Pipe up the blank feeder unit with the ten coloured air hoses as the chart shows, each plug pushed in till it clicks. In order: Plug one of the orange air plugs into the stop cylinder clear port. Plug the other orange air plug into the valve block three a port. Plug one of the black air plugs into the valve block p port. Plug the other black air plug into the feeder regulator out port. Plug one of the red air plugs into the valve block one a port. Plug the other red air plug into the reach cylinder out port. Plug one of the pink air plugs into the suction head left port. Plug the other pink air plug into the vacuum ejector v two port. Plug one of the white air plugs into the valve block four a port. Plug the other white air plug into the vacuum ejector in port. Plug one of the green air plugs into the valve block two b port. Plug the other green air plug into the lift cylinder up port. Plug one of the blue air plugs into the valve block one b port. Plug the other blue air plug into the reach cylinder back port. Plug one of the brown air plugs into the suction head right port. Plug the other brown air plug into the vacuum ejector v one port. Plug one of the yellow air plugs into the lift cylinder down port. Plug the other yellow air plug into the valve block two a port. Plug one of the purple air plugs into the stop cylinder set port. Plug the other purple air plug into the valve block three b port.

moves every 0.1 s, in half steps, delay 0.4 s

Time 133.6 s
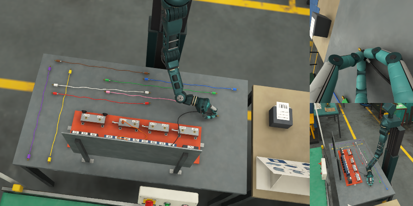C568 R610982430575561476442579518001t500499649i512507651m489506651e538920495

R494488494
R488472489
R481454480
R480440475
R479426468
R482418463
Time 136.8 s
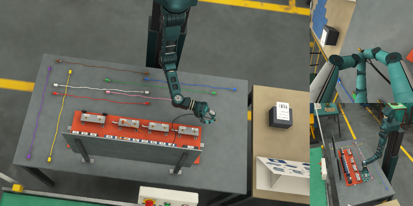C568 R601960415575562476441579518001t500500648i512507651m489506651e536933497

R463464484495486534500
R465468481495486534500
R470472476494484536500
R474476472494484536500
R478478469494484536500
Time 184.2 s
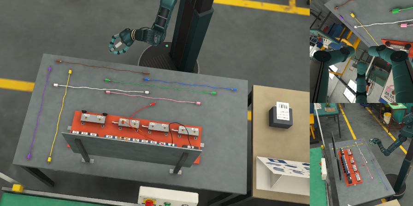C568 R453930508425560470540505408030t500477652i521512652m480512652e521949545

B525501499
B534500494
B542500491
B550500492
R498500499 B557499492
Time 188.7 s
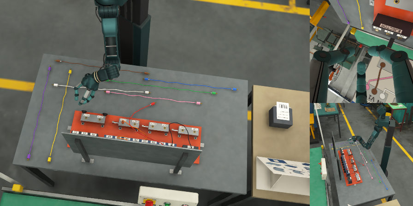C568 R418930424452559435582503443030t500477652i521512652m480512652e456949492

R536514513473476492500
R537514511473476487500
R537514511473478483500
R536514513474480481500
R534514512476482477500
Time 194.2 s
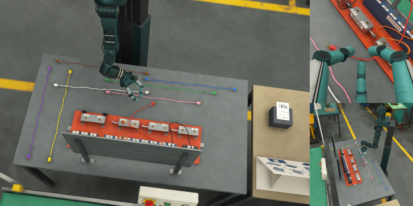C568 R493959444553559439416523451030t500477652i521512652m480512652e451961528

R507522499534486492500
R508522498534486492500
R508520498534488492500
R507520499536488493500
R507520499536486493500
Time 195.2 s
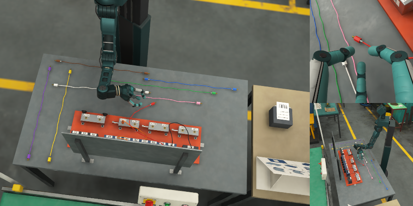C568 R498971445572569498436567462030t500477652i521512652m480512652e450955504

R511520501523496499500
R508514502516496500500
R503506502507498499500
R502502501503500499500
R500500500
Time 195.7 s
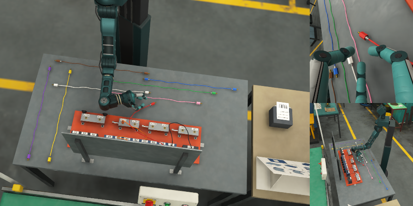C568 R501976446574563523441578477030t500477652i521512652m480512652e450951495

hold
R504500497
R519500495
R537500491
R549506490
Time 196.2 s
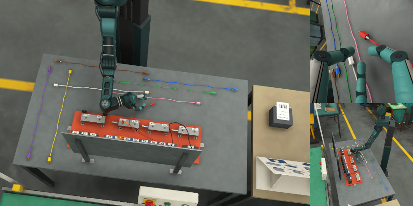C568 R502977447575561526442579480030t500477652i521512652m480512652e451950494

R551512491499502502500
R540516495
R526518498
R513516501
R508514502
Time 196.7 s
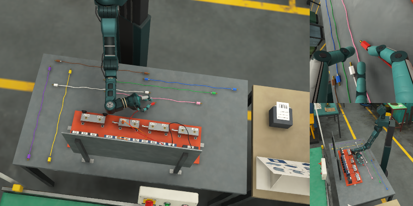C568 R511978445574562526441579480030t500477652i521512652m480512652e454949492

hold
hold
Rt500503500i499499500m501499500
Rt500505500i497498500m503498500
hold
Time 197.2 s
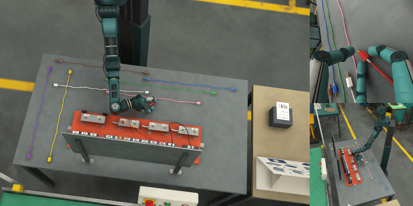C568 R516982444574562525441578480030t500477652i520512652m480511652e456949491

Rt500505500i497498501m503498501
Rt500505500i497498500m503498500
Rt500505500i496498500m504498500
Rt500505500i496497500m504498500
Rt500505500i499500500m500500501
Rt500505500m499500500
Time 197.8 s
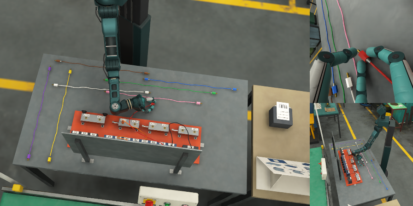C568 R516982445574562525441578480019t500484652i516509653m484509652e456949491

Rt500505500i501500499
Rt500505500
Rt500500499i498499499m502499499
Rt500505496i490494495m510494495
Rt500513491i480488488m521488487
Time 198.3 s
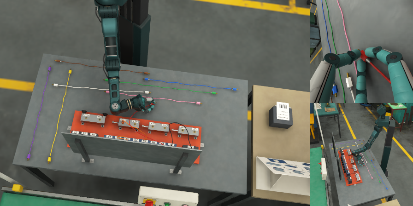C568 R516982445574562525441578480013t500491652i515509653m484509653e456949491

Rt500516490i477486485m524486484
Rt500514491i477486483m524486483
Ri476486482
Ri475486482m525486482
Rt500513491i473485480m527485480
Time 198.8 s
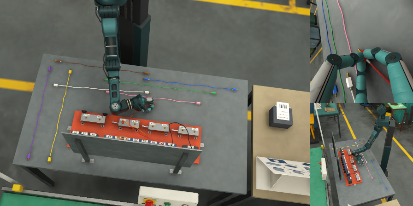C568 R516982445574562525441578480002t500499648i511507651m488507651e456949491

R501500498t500515489i473484479m527484479
R502488492
R504472484
R506454473
R506444469
R506444473t500514490
R503454483
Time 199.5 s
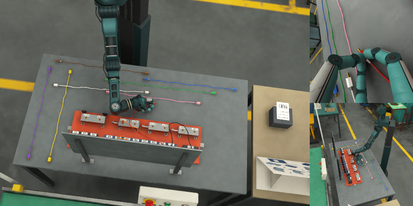C568 R516981444574562525441578480001t500500648i511507651m489507651e456949491

R502472492
hold
hold
hold
R499496502
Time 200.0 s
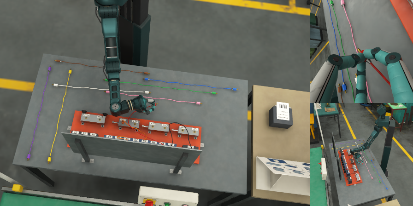C568 R517968437574562525441578480001t500500647i511507651m489507651e457945485

R499482502e500482500
R500466500e500462500
R500454500e501452498
R500450500e500454500
R500454500e500456500
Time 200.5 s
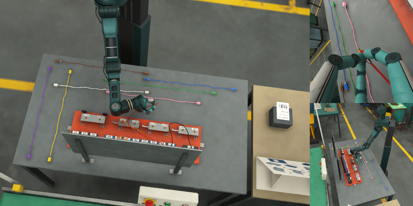C568 R517965437574562525441578480001t500500647i511507651m489507651e457944485

R500466500e500460500
R500484500e500476500
hold
hold
hold
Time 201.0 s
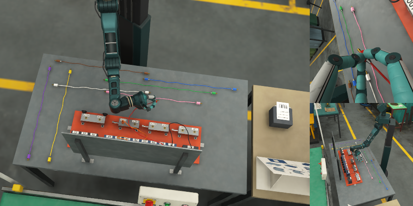C568 R517954437574562525441578480001t500500647i511507651m489507651e457931485

hold
B500500501
B500500509
B500500526
B500500544
R503500502 B500500556
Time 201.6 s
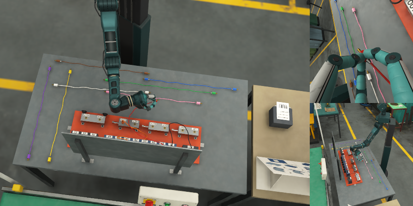C568 R517953437574562525441578480001t500500647i511507651m489507651e457931485

B500500558
B500500552
B500500538
B500500519
R497500498 B502500512
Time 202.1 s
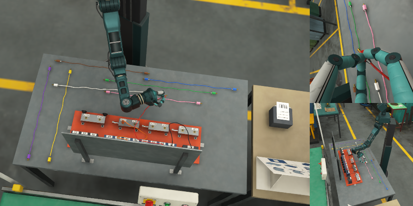C568 R535953447569562536445578471001t500500647i511507651m489507651e468931485

B505500522
B508500541
B510501555
R503500499 B511501561
B511501559
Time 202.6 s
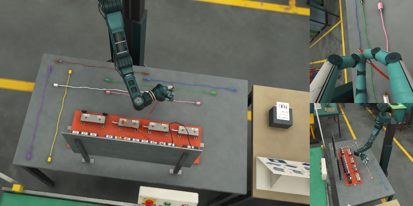C568 R544953454566562543448578466001t500500647i511507651m489507651e474931485

B510500550
B507500535
B503500517
hold
R497498501
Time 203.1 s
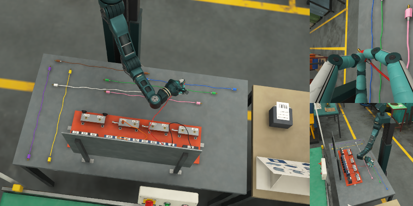C568 R561953467555562556456578456001t500500647i511507651m489507651e486931483

hold
hold
hold
hold
hold
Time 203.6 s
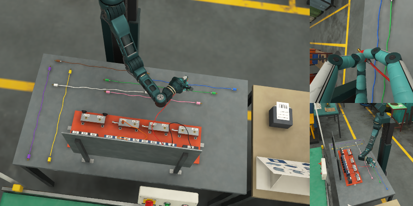C568 R563953469554562557458578455001t500500647i511507651m489507651e487931483

hold
hold
R491500483
R482498467497500501500
R473496453491500509500
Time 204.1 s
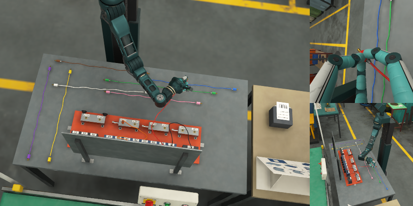C568 R563953469554562557457578455001t500500647i511507651m489507651e487931483

R472496448481498517500
R471496445474498522500
R472496448470498525500
R473494450469500526500
R475494454469502524500
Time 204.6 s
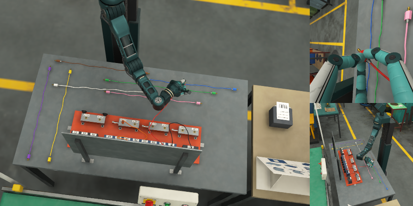C568 R558953460550569553453573449001t500500647i511507651m489507651e487927478

R479494459467504518500
R481496464464508515500
R482496467464510512500
R481496469463510509500
R483496470463508509500
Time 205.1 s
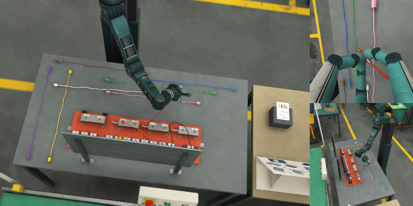C568 R550952446533589530440544433001t500500647i511507651m489507651e488923473

R484496471462508511500
R485494469462506511500
R485496469462506511500
R485496469463504514500
R485496469463502516500
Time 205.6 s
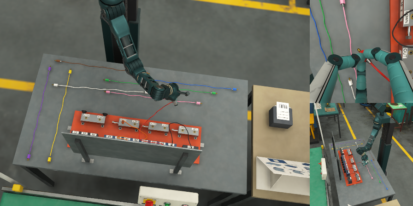C568 R545952437525597495431514429001t500500647i511507651m489507651e488927478

R484494466465500517500
R485492464466500520500
R486492463467500523500
R487492461470500525500
R487496458476500530500
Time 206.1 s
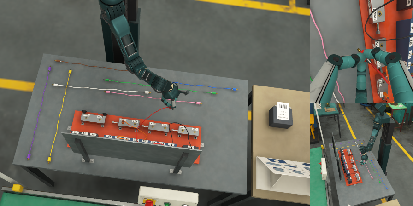C568 R541950427513592462430481431001t500500647i511507651m489507651e489930482

R486500456483500534500
R488508456493504537500
R493516464503506536500
R497520473511508534500
R500524479515510531500
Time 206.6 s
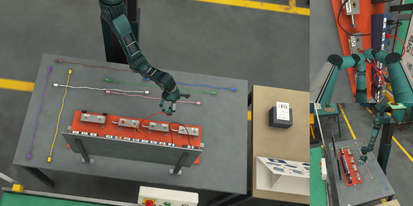C568 R537949417493581442438451439001t500500647i511507651m489507651e493928483

R500536484506508526500
R499550486494504519500
R497552489491500511500
R498542495
R499524497
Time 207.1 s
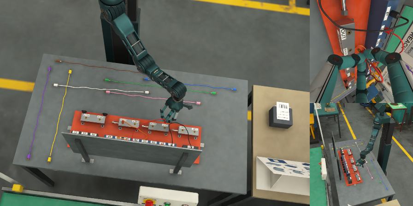C568 R534955408463577448453436439001t500500647i511507651m489507651e504914475

hold
hold
hold
hold
R504508500
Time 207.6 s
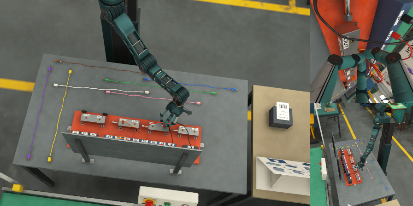C568 R534964406458573445456431442001t500500647i511507651m489507651e505914476

R507518499
R509520500499502502500
R509518500
R507514499
R503510499
R500506500
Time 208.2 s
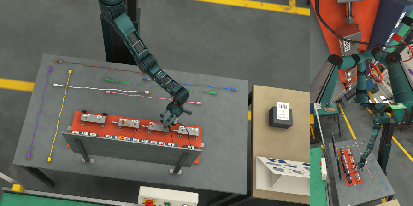C568 R535966406459573445456431442001t500500647i511507651m489507651e506913475

R497506501
R498506499
R500506500
hold
hold
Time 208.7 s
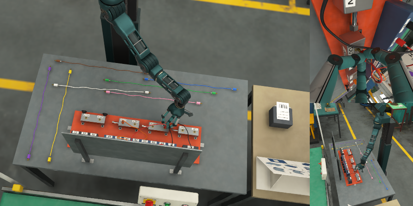C568 R536969406458572445456431443001t500500647i511507651m489507651e507912475

hold
R498506499
R498510499
R498514499
R498514499
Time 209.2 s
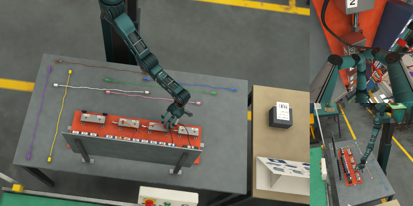C568 R536970406458572445456431443001t500500647i511507651m489507651e507912475

R498510499
hold
R498506499
R500502500
hold
hold
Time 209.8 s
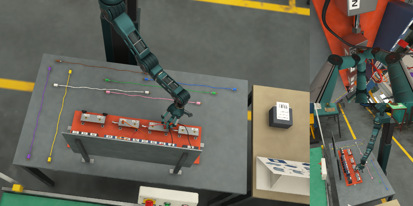C568 R536971406458572445456430443001t500500647i511507651m489507651e507912475

Ri473485479
Rt500506495i480488486m520488486
Rt500491502i494497496m506497496
Rt500482505i505503501m495503501
Rt500480506i507504502m493504502
Ri508505502m492505502
Rt500491502i505503501m495503501
Rt500491502i501501500m499501500
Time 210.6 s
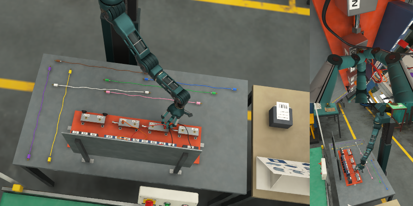C568 R536971406458572445456431443004t500496648i512507651m488507651e507912475

Rt500490503
R500500500t500490503
R500498500t500489504
R498498499508498490500t500489504
R495500497513496480500
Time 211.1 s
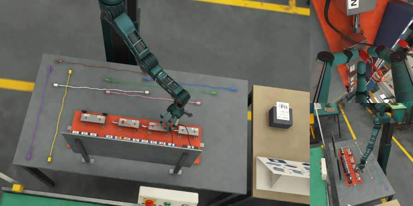C568 R536971406458572445456431443023t500484650i519511652m481511652e507912475

R490500492519496474500
R489500491521496470500t500492503
R489500491521496470500
R490500492520496472500
R492500493516496475500t500495502
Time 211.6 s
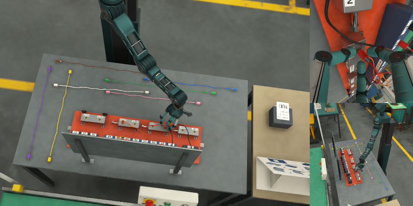C568 R535970405468581451450441437026t500479652i518511652m481511652e502914473

R494498494513496480500t500497501
R497500496509498489500
Rt500502500
Rt500505498
Rt500507498i498499500m502499500
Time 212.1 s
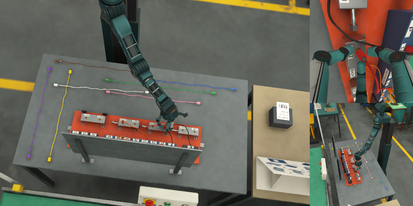C568 R534969404491593464441466427029t500473654i518511652m481511652e494915468

Rt500509498i497498500m504498500
hold
Rt500505500i497498500m504498500
Rt500504500i497498500m504498500
Rt500504500i496498500m504498500
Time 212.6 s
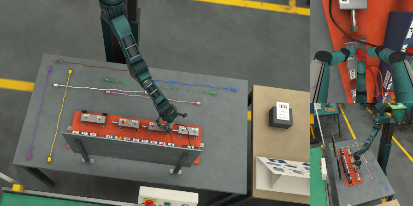C568 R534970404492593465441468426023t500480652i517510652m483510652e494914467

Rt500499500i496498500m504498500
Rt500501500i499500500m501500500
R498500499t500511495i488493493m513493493
Rt500520489i477487484m524486483
Rt500526484i470483476m531482475
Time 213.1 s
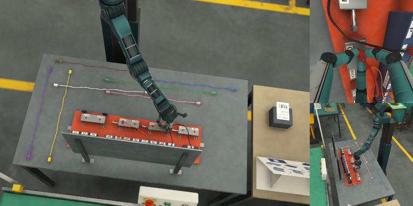C568 R534969404492593465441468426013t500485653i513508653m487507653e494914467

R499502497503500499500i471483477
R499504497505500498500
R497508496i472484478
R498514495
R498518495
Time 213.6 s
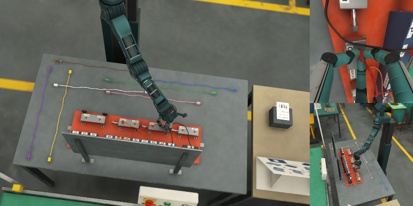C568 R534970404492594466441469426008t500488652i511506651m489506652e494914467

R498522495
R498524495
R497526496
R498524495
hold
